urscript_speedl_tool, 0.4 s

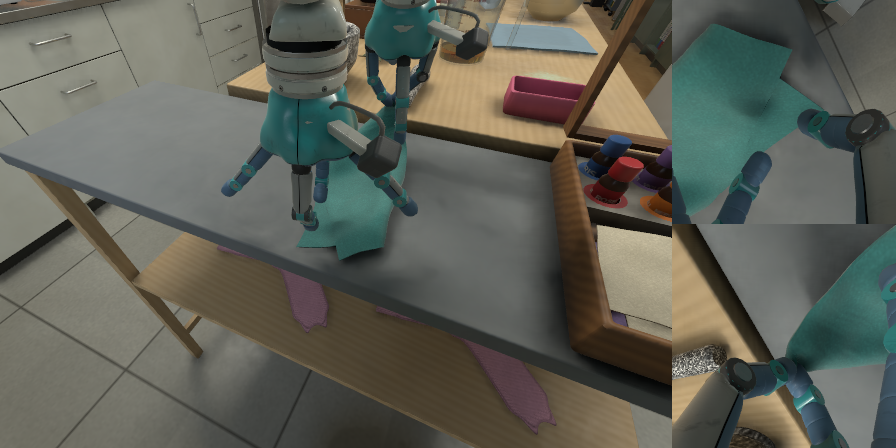R 85 177 421, 10 96 27, -99 8 6, 0, tips 0 1 120, 75 0 122, 0 8 125, -83 0 119. L -22 215 235, 0 100 -1, -17 -1 -99, 28, tips 0 21 123, 96 0 108, 0 -21 123, -95 0 110. Base. Head 0 46. Camera 1117, 0 72 70, 100 0 0

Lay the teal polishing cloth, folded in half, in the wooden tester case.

speedl(in_tool([0.000, 0.000, 0.000, 0.00, 0.00, 0.00]), a=5) # right
rq_move(255) # right
set_thumb([0.000, 0.000, 0.000]) # right
set_index([0.000, 0.000, 0.000]) # right
set_middle([0.000, 0.000, 0.000]) # right
set_ring([0.000, 0.000, 0.000]) # right
speedl(in_tool([0.000, -0.006, 0.059, 0.00, 0.00, 0.00]), a=5) # left
rq_move(197) # left
set_thumb([0.000, 0.000, 0.000]) # left
set_index([0.000, 0.000, 0.000]) # left
set_middle([0.000, 0.000, 0.000]) # left
set_ring([0.000, 0.000, 0.000]) # left
set_base([0.000, 0.000, 0.000])
set_head([0.00, 0.00])
